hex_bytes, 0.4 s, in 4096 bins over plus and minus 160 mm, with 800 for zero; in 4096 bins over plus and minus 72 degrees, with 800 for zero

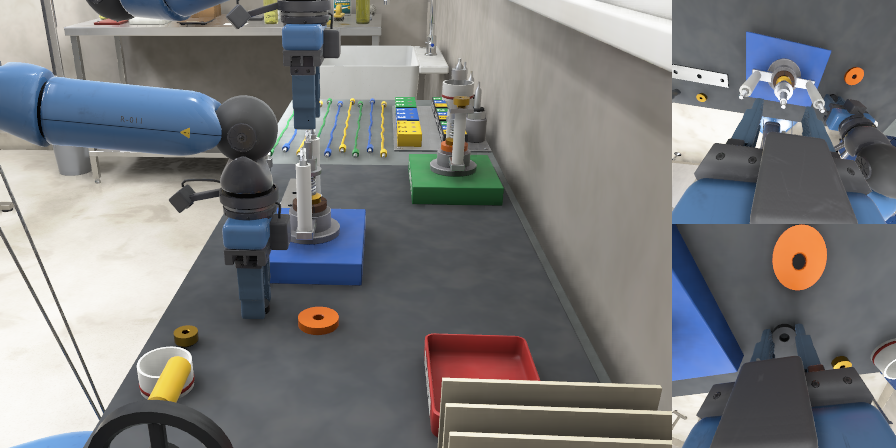R -105 414 727, 0 100 0, -7 0 -100, 32. L -42 214 893, 0 100 0, -7 0 -100, 57. Base. Camera 1288, 0 39 92, 100 1 0

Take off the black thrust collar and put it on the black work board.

7FB7F67FC80080380279380180192A800800800936800800800
